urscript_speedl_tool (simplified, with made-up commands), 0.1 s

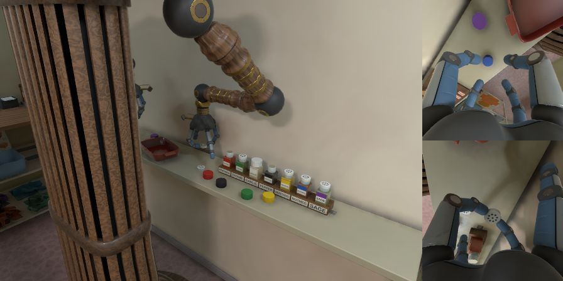R -36 595 1339, 0 100 1, 93 -1 38, 33, tips 0 -26 162, 126 0 173, 0 27 163, -122 0 174. L -443 496 1570, 1 100 0, 77 0 -64, 75, tips 0 47 179, 47 0 179, 0 -47 179, -47 0 179. Base. Camera 1531, 0 39 92, 100 -1 0

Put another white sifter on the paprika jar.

right: speedl(in_tool([-0.146, 0.058, -0.182, 0.01, -0.01, -0.76]), a=5)
right: rq_move(232)
right: set_thumb([0.000, 0.000, 0.000])
right: set_index([0.000, 0.000, 0.000])
right: set_middle([0.000, 0.000, 0.000])
right: set_ring([0.000, 0.000, 0.000])
left: speedl(in_tool([0.000, 0.000, 0.000, 0.00, 0.00, 0.00]), a=5)
left: rq_move(157)
left: set_thumb([0.000, 0.000, 0.000])
left: set_index([0.000, 0.000, 0.000])
left: set_middle([0.000, 0.000, 0.000])
left: set_ring([0.000, 0.000, 0.000])
set_base([0.000, 0.000, 0.00])
